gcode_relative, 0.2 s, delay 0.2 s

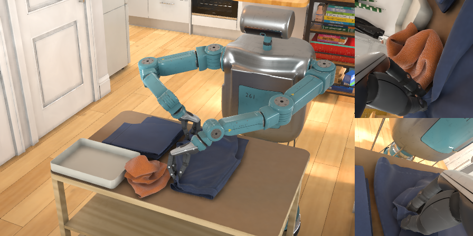R 385 -232 833, 0 0 -100, -70 72 0, 0, tips 14 37 126, 21 53 126, 3 51 127. L 676 -162 836, 44 1 -90, -28 95 -13, 0, tips 15 -37 126, 23 -51 126, 5 -50 127. Base. Camera 1942 439 1829, -80 -38 -47, -43 91 0

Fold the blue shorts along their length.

T1 G91 G1 X-2.1 Y-0.1 Z3.9 A0.0 B0.0 C0.0 S0.0
